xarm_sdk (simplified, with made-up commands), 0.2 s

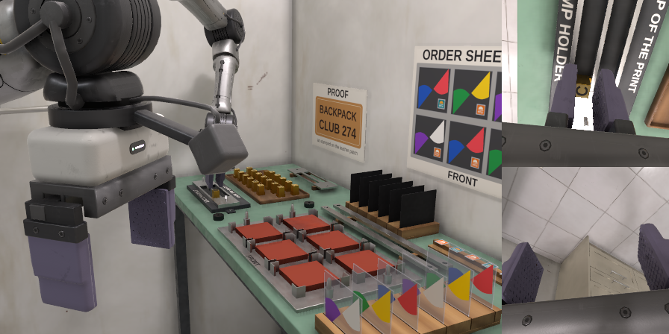R 410 -486 1170, 0 0 -100, 0 -100 0, 94. L 68 426 947, -23 24 -94, 73 69 0, 19. Base. Camera 626 -766 1326, -34 91 -25, 94 35 -2
right.set_servo_cartesian([409.8, -485.6, 1169.7, 180.0, 0.0, 0.0])
right.set_gripper_position(850)
left.set_servo_cartesian([67.9, 425.8, 946.8, -179.8, -19.7, 133.2])
left.set_gripper_position(173)
base.move(0.0, 0.0, 0.0)

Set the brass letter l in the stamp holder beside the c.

right.set_servo_cartesian([409.8, -485.3, 1169.5, 180.0, 0.0, 0.0])
left.set_servo_cartesian([66.1, 457.7, 964.8, -179.8, -19.7, 133.2])
left.set_gripper_position(290)
